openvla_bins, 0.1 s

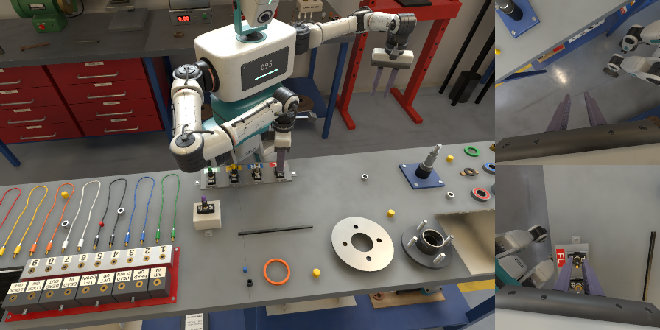R 112 -3 1010, 3 69 73, -9 72 -68, 23. L 513 -280 1142, 3 68 73, -97 -16 20, 34. Base. Camera 797, -3 -68 -73

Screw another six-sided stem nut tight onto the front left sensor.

128 128 128 128 128 128 0 128 128 128 128 128 128 68 128 128 128
